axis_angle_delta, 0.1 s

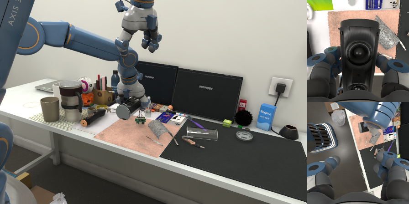R 476 -217 390, 24 20 -95, 94 -31 17, 70, tips 0 -47 115, 15 46 116, -15 45 116. L 641 -118 137, 33 2 -94, 4 -100 -1, 51, tips 0 39 115, 20 -34 117, -10 -35 117. Camera -92 -522 473, 86 37 -36, 42 -91 5

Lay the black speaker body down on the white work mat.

right position: 0.0 0.0 0.0; gripper: 7.0; thumb: 0.0 0.0 0.0; index: 0.0 0.0 0.0; middle: 0.0 0.0 0.0
left position: 0.5 0.0 -2.5; rotation: -0.22 -0.98 0.00 1.5; gripper: 3.6; thumb: 0.0 -2.8 -1.3; index: -0.1 2.3 -1.0; middle: -0.1 2.4 -1.0
